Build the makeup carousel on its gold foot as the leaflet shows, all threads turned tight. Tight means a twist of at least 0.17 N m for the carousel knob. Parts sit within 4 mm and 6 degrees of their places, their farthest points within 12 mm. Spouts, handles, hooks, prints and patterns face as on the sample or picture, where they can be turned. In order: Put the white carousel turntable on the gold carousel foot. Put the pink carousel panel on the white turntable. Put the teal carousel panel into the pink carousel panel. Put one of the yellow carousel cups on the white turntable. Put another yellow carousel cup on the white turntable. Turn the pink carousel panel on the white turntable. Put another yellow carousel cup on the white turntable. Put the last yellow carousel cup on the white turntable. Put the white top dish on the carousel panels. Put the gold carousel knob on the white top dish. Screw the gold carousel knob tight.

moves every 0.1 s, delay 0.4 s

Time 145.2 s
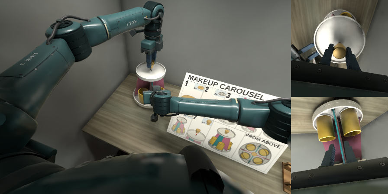C548 R509612361492558581401500490025e581559287 L509587382501600498551501586032e452536332 E519548

R496499517
R498499515
R499500509
hold
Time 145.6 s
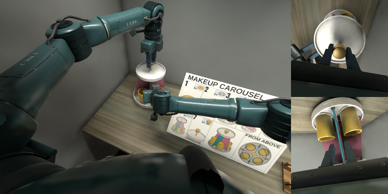C548 R509612363492558581401500490025e580559288 L509587382501600498551501586032e452536332 E519548

hold
R500500499501500501475
hold
R500500500500500500500
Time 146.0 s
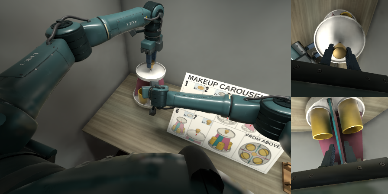C548 R508612368492558581401500490025e576559289 L509587382501600498551501586032e452536332 E519548

hold
hold
hold
hold
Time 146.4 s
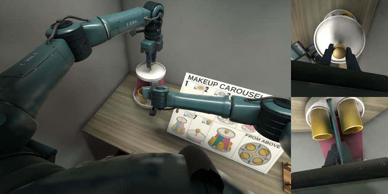C548 R508612368491557582401499490010e577560289 L509587382501600498551501586032e452536332 E519548

R500500500
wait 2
L500501500
L499503501500500501500
L499505501
L500506500
L500506500
L499506501
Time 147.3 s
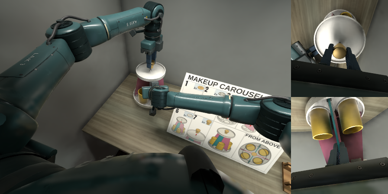C548 R508612368491557581401500490004e577559289 L509587382501600498551501586032e452536332 E519548

L499505501
L500505500
L500506500
L500505500
